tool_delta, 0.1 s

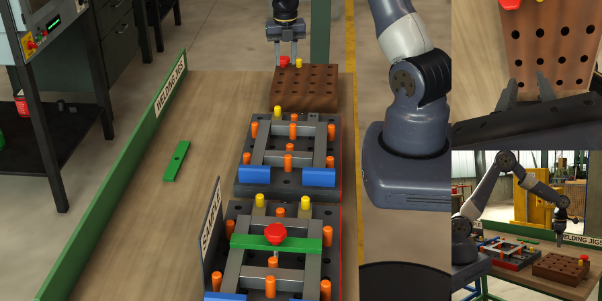R 135 707 1582, 0 100 0, 100 0 6, 35. Base. Camera 842, -3 54 84, 100 6 0

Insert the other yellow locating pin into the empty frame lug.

R524512497500500469500 B500500500
